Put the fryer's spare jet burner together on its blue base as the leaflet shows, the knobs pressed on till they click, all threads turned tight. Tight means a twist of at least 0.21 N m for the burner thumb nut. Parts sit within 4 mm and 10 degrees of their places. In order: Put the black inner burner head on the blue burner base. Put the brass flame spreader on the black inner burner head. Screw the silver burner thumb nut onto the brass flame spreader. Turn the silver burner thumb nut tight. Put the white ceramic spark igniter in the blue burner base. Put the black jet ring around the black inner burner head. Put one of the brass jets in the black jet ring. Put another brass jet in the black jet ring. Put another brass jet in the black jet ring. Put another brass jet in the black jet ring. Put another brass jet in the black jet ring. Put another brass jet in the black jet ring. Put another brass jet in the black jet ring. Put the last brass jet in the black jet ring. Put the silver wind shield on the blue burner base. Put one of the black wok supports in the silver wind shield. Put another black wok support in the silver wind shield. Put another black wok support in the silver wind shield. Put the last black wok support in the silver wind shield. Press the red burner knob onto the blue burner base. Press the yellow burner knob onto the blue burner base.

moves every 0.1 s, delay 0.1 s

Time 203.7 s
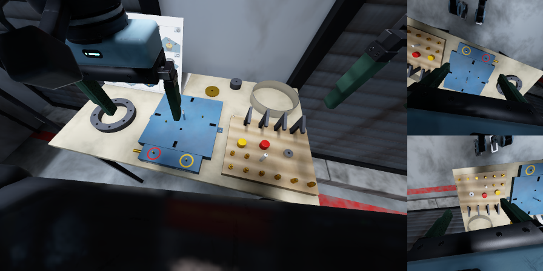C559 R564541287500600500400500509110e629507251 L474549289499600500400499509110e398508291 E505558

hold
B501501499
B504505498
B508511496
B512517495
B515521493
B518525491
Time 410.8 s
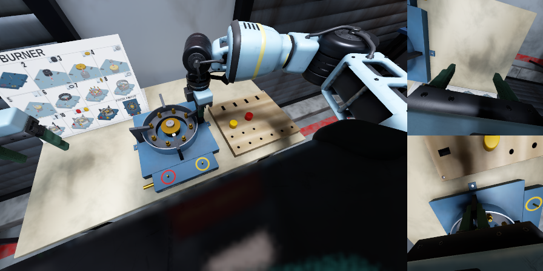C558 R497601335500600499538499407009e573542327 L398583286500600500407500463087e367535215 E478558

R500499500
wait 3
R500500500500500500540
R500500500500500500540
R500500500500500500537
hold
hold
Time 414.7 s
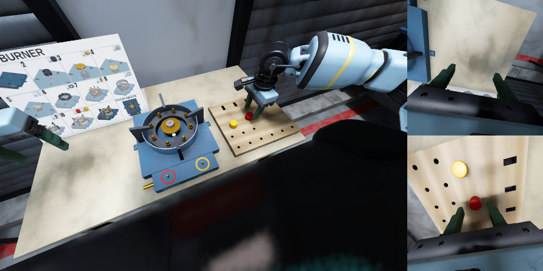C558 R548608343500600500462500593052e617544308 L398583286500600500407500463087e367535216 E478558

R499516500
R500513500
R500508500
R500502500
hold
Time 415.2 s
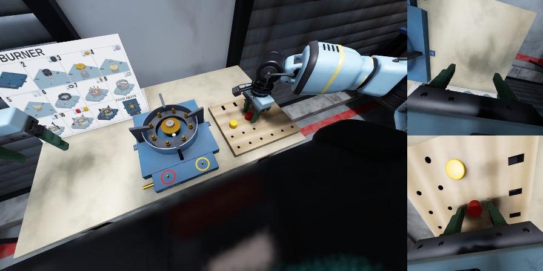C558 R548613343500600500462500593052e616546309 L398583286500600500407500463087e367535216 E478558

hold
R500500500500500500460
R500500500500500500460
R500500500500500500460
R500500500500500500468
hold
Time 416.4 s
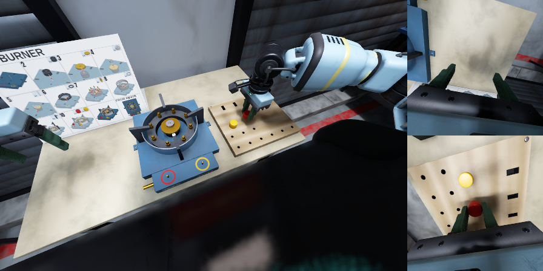C558 R540605336500600500462500593030e613544312 L398583286500600500407500463087e367535216 E478558

R459486466e472495518
R459486466e467493519
R459487467
R459487467
R459486467
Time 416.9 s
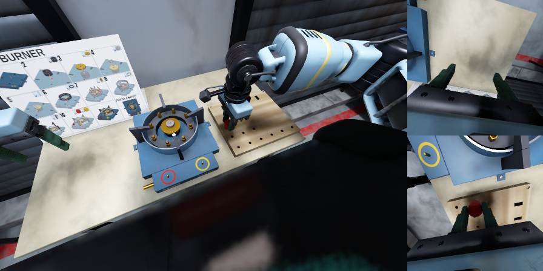C558 R517598318500600500462500593030e595542321 L398583286500600499407500463087e367535216 E478558

R459487466
R460487466e452491512
R459487466
R459487467
R459488467
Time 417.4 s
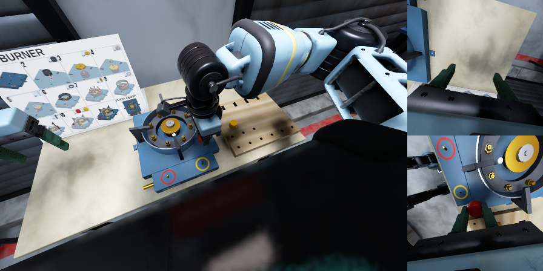C558 R495590299500600499462501593030e567538327 L398583286500600500407500463087e367535216 E478558

R459490466
R458496466
R459505467
R466520473e458507490
R479537483
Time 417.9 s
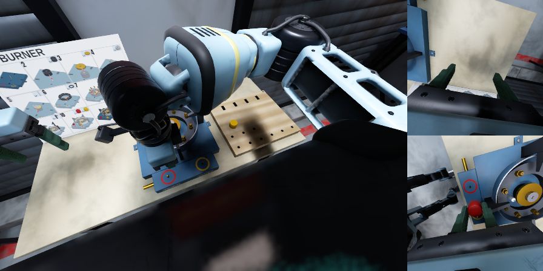C558 R474591281501600499462501593030e539538323 L398583286500600500407500463087e367535216 E478558

R490543492
R497539498
R500526500
R501512500
hold
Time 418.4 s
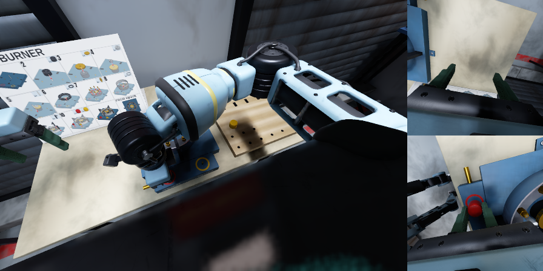C558 R472608279500600499462501593030e536547322 L398583286500600500407500463087e367535215 E478558

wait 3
R500501500
R501503500
R501505500
R500506500
R500508500
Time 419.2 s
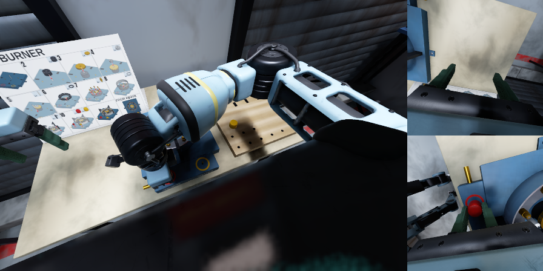C558 R472609279500600499462501593030e536548322 L398583286500600500407500463087e367535216 E478558

R500507500
R500506500
R500505501
R500506501
R500509501
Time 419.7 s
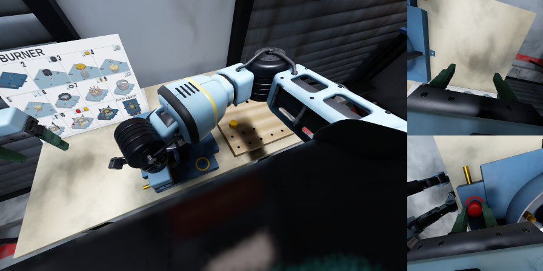C558 R472611279500600499462501593030e536549322 L398583286500600500407500463087e367535216 E478558

R500511501
R500514501
R500515501
R500500501
hold
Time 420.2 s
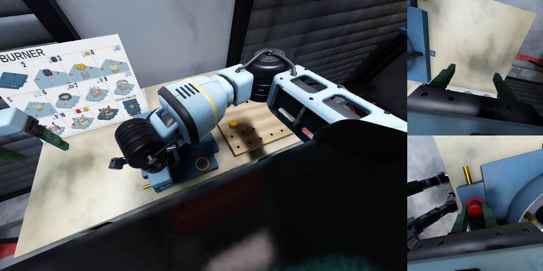C558 R471612279499600499462501593031e536550322 L398583286500600500407500463087e367535216 E478558

hold
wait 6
R500500500
hold
hold
hold
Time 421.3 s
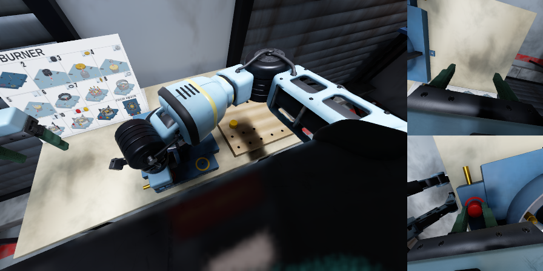C558 R472612278500600499462501593030e536550322 L398583286500600500407500463087e367535216 E478558

R500500500500500500521
hold
hold
hold
R500494500
R500479500
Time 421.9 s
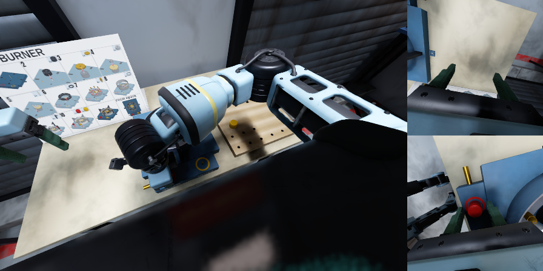C558 R472612278500600499462501593051e536549322 L398583286500600500407500463087e367535215 E478558

R501463501
R504454503
R511456509
R523467520
R532482529
